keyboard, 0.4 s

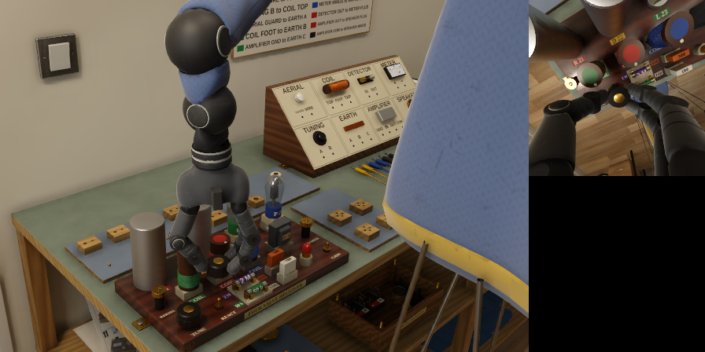R -57 556 807, 4 100 1, 98 -4 22, 27, tips 0 -24 175, 15 25 178, -15 25 177. Base. Camera 670, 2 44 90, 100 -4 0

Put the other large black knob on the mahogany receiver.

> a1 f25 s7 x15
